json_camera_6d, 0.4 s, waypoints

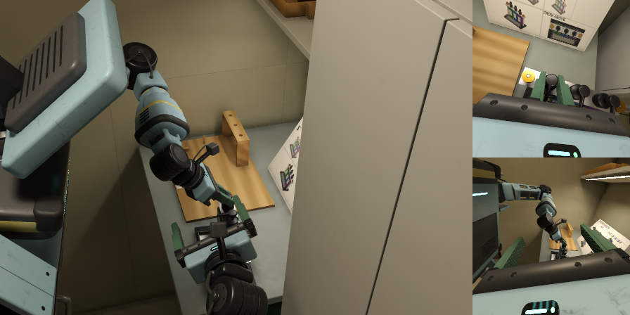R -53 107 969, -26 -53 81, 91 -41 2, 110. L -22 105 1378, 64 45 62, 32 58 -75, 21. Base. Camera 1081, 2 -80 -60
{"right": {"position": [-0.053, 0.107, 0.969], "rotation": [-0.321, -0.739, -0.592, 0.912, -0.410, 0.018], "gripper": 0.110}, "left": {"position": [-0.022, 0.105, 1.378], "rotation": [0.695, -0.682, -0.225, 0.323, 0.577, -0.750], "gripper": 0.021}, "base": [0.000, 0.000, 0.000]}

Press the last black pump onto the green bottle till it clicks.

{"right": {"position": [-0.050, 0.105, 0.969], "rotation": [-0.322, -0.739, -0.592, 0.911, -0.411, 0.018], "gripper": 0.110}, "left": {"position": [-0.022, 0.108, 1.381], "rotation": [0.727, -0.658, -0.196, 0.322, 0.579, -0.749], "gripper": 0.000}, "base": [0.000, 0.000, -0.001]}
